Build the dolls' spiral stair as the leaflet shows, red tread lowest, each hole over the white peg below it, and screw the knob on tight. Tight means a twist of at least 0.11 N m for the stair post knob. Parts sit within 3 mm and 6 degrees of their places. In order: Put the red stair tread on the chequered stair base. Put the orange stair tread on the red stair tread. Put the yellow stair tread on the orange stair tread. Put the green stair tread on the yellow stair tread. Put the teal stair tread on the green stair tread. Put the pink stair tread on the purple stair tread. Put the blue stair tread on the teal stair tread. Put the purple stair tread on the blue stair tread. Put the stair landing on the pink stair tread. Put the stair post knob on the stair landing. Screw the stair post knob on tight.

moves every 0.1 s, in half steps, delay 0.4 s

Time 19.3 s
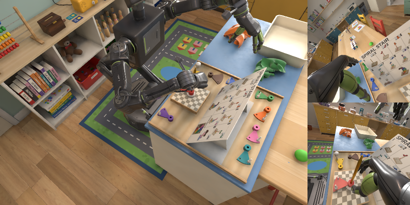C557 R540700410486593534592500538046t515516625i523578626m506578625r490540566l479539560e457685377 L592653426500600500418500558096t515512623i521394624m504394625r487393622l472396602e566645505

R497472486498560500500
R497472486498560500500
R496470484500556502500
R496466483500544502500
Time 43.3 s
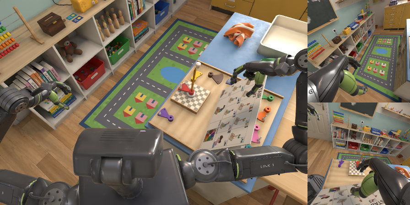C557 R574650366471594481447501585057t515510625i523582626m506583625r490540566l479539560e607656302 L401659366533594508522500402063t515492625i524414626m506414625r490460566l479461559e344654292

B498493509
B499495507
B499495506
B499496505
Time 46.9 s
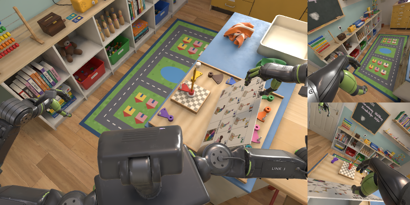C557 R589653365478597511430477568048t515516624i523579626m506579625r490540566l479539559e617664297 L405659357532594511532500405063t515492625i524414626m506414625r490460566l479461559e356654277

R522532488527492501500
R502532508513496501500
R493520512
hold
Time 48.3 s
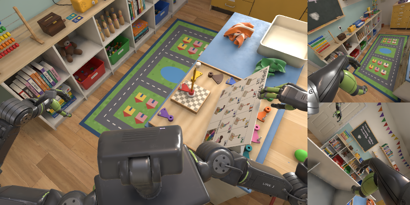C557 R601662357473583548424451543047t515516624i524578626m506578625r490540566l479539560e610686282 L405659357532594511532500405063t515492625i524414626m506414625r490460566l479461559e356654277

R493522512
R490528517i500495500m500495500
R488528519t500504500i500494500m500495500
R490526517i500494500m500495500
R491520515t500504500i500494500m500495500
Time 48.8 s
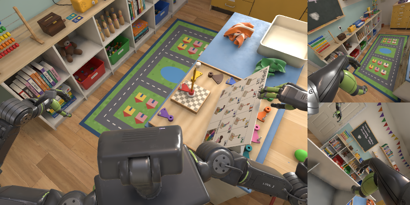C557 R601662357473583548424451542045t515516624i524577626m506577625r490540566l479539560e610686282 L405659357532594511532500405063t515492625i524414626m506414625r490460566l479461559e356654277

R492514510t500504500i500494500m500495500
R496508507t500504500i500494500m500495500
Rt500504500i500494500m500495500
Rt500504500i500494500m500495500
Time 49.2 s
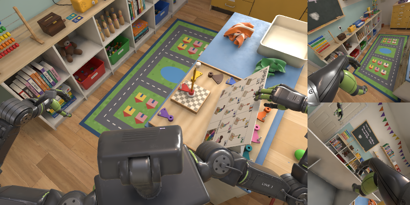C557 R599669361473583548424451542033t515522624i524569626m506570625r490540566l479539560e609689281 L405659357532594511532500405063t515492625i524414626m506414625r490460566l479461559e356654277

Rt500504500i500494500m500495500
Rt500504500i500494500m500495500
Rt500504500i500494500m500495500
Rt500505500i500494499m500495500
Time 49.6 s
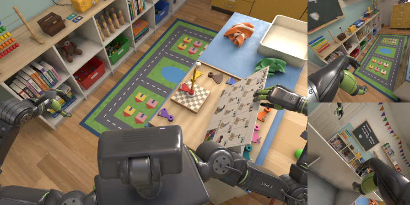C557 R598671362473583548424451542022t515526624i524562626m506564625r490540566l479539560e608689281 L405659357532594511532500405063t515492625i524414626m506414625r490460566l479461559e356654277

Rt500505500i500498499m500495500
Rt500505500m500495500
Rt500505500m500496500
Rt500505500
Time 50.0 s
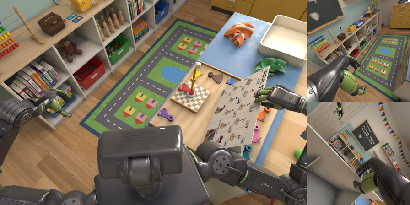C557 R598671362473583548424451542011t515531624i524555626m506558625r490540566l479539560e608689281 L405659357532594511532500405063t515492625i524414626m506414625r490460566l479461559e356654277

Rt500504499i499498500m500497499
Rt501515494i498493497m499491495r500500498l500501498
Rt503527487i497486494m498485491r500500497l501500497
Rt505536480i496482491m498481488l501500497
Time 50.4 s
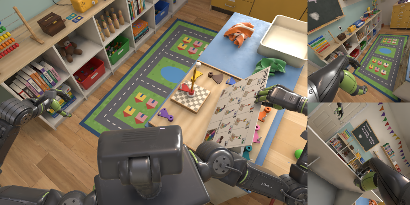C557 R598671362473583548424451542002t515536625i524553625m506553626r490540566l479539560e608689281 L405659357532594511532500405063t515492625i524414626m506414625r490460566l479461559e356654277

R498498500i496484492r500500497l501501497
Ri495483492m497481488r500500497l501501497
Ri497482491r500500497
Rr500500497l500500498
hold
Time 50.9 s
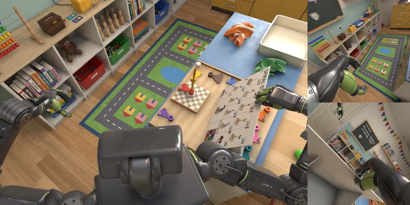C557 R598671362473583548424451542000t516539624i524551625m507551625r490540564l479539557e608689281 L405659357532594511532500405063t515492625i524414626m506414625r490460566l479461559e356654277

R494496501r500501497l500500498
R490492502
R484488504502502500500
R478484503502504500500r499501498l500501499
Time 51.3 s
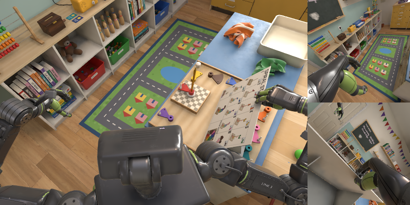C557 R598671362472583548424451542000t515540624i523552625m506551625r490540560l479540554e608689281 L405659357532594511532500405063t515492625i524414626m506414625r490460566l479461559e356654277

R474484504500506500500
R470484505501506498500
R468484506501510498500r500502499l500501499e498504499
R470486505501512498500
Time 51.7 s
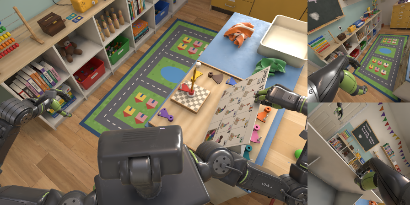C557 R596670363473583549424450542000t515540624i522551625m506551625r491541558l479540552e608689281 L405659357532594511532500405063t515492625i524414626m506414625r490460566l479461559e356654277

R477486506504512499500
R481488505504510499500
R484492502502508500500
R490494500502506500500
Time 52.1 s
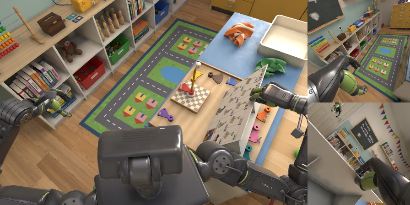C557 R591667364477583550426451546000t515540624i522551625m507552625r490542556l478541551e608689280 L405659357532594511532500405063t515492625i524414626m506414625r490460566l479461559e356654277

R496496501502504500500i497483492m498479487
hold
hold
R496492501502498500500t505533482i498481491
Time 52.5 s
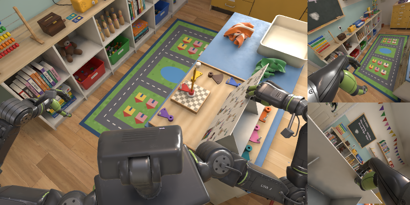C557 R587665365481582553429451551000t515540623i522552625m507552626r490543556l478542551e607690279 L405659357532594511532500405063t515492625i524414626m506414625r490460566l479461559e356654277

R493486504504496499500
R488486509504494499500
R483488515503494497500
R478490520503496497500
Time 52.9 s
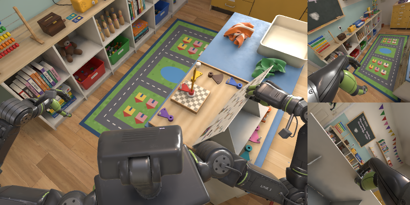C557 R587665365483582554430451551000t515540623i521553625m506551626r490543556l478542551e607690278 L405659357532594511532500405063t515492625i524414626m506414625r490460566l479461559e356654277

R473492523
R471496524502498500500
R471500524
R476504520
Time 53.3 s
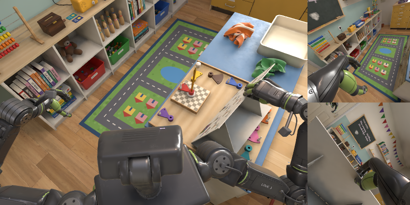C557 R584663367481581556427451547000t515540623i522553626m506551626r490543556l478542551e608689281 L405659357532594511532500405063t515492625i524414626m506414625r490460566l479461559e356654277

R481504515
R488502509t503533482m499481487
R491502506
hold
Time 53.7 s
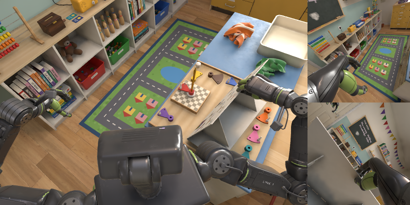C557 R579663372481580557426451546000t515540623i522553626m506551626r490543556l478542551e610687284 L405659357532594511532500405063t515492625i524414626m506414625r490460566l479461559e356654277

hold
hold
R498496500500496502500
R499498502500492502500
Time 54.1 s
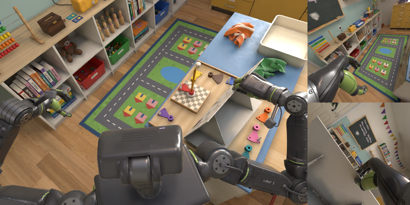C557 R576664374481580557426451546000t515540623i522553626m506551626r490543556l478542551e610686284 L404659357532594511532500405063t515492625i524414626m506414625r490460566l479461559e356654277

R500500506500488500500
R500500506500486500500
R499500504498486500500t502532483i496481490
R499500502499488502500e502502518
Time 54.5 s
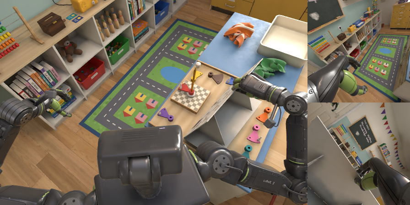C557 R576664374481580557426451545000t515540623i522553626m506551626r490543556l478542551e610687285 L405659357532594511532500405063t515492625i524414626m506414625r490460566l479461559e356654277

R497502503
R499506502500496500500i495483492
R500506498
R503506495500502498500m498479486
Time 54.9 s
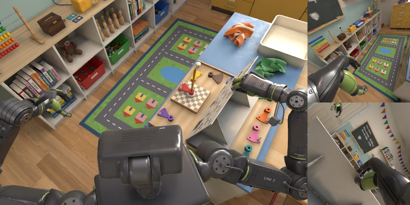C557 R576665375475580554422450538000t515540623i523553626m506551626r490543556l478542551e611686288 L405659357532594511532500405063t515492625i524414626m506414625r490460566l479461559e356654277

R510506491500504498500i497482491
R517506485498504499500
R522510482498506499500
R526512479497506497500i495484492
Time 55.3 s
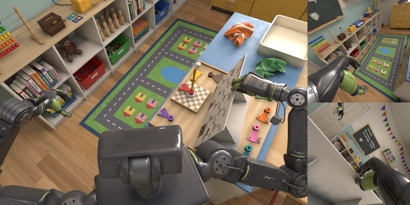C557 R575666376472580552421450535000t514540623i522552625m506552626r490543556l478542551e611687289 L405659357532594511532500405063t515492625i524414626m506414625r490460566l479461559e356654277

R526514479497506497500
R523516478497506497500
R520514481497504497500t503535482i492488494
R515514484497504497500
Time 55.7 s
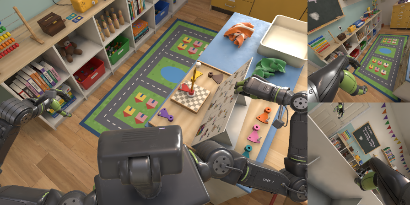C557 R579668373474581552421451538000t515540623i524551625m507551626r490543556l478542551e610688285 L405659357532594511532500405063t515492625i524414626m506414625r490460566l479461559e356654277

R508510490i494486493
R503506495498502499500t505535482i497483491m498481487
Ri500482490
hold
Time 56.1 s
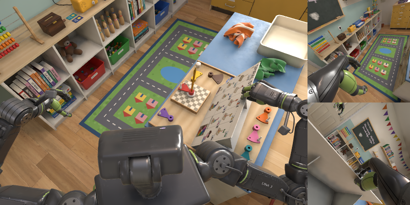C557 R586671368479582553423453543000t515538624i526550625m506550625r490543556l478542551e608690281 L405659357532594511532500405063t515492625i524414626m506414625r490460566l479461559e356654277

Ri497485493
hold
R494502500t503527488i498489495m499486492
R496500501t501510497i499496498m500495497
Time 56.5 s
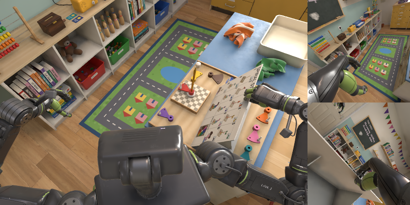C557 R588672367481583552423454545000t514538624i522550624m506550625r490543556l478542551e607690279 L405659357532594511532500405063t515492625i524414626m506414625r490460566l479461559e356654277

R498498500500500500500t500499500i499501500m500501500
Rt500497500i499503500m500503500
R496496501t500496500i500505500m500505500
R498494500t500485499i500518500m500518499r500498504l500498504
R500492498t501471498i500528500m500525500l500499503
R502484491t501466497i500524501m500527500r500498507l501498506
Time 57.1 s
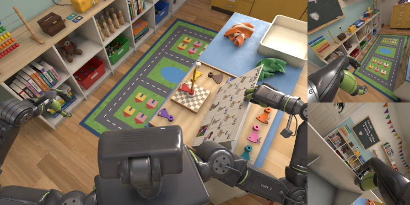C557 R588672367481583552423454545000t514537624i523551625m506551625r490543556l478542551e607690279 L405659357532594511532500405063t515492625i524414626m506414625r490460566l479461559e356654277

R503476487t501483500i501517501m500518501r500500504l500500503
R506470482t500498500i501508500r500500504l500500503e505494505
R505468480t500506501r500500502l500500502e506494507
R506470482m500501500r500500502
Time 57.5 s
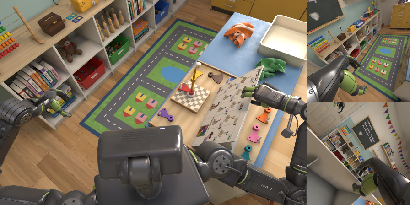C557 R588671366481583552423454545042t515515624i523573625m506572625r490541559l478540554e607690279 L404659357532594511532500405063t515492625i524414626m506414625r490460566l479461559e356654277

R503476489r500500502
R501486496l501500501
Rr500499501
R498500500
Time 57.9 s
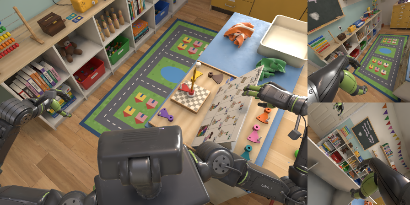C557 R590665362481583552423454545063t515507624i524585625m506585626r490541564l478540558e608689280 L404659357532594511532500405063t515492625i524414626m506414625r490460566l479461559e356654277

Rl500499501
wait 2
R520496507
R547492513496504501500
R571490521488514501500
